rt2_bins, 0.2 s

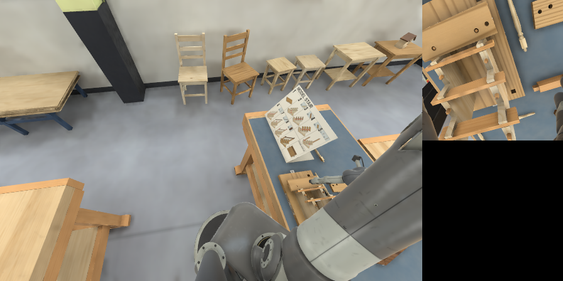R 499 -151 176, 3 0 -100, 38 -92 1, 152, tips 0 -106 168, 30 103 170, 0 103 170, -30 103 171. Base. Camera -5 200 866, 42 33 -84, 62 -78 0

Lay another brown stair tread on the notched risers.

0 121 90 149 129 130 83 0 128 128 128 128 128 128 128 128 128 128 128 128 128 128 128
